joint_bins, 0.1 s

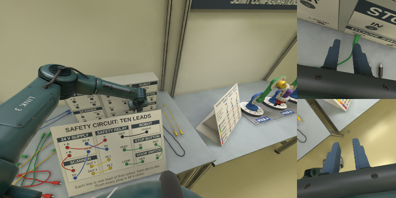R joints 79 105 -52 128 98 -86 26, 338 -418 365, 43 0 -90, 1 -100 0, 24. L joints 93 20 -123 78 66 -61 101, 605 172 100, 43 25 -87, 50 -87 0, 25. Torso joints 500. Base. Head 9 39. Camera 114 14 590, 77 13 -62, 16 -99 0

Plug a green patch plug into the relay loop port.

128 128 127 128 128 129 128 55 135 138 125 140 132 120 141 57 129 128 128 128 128 128
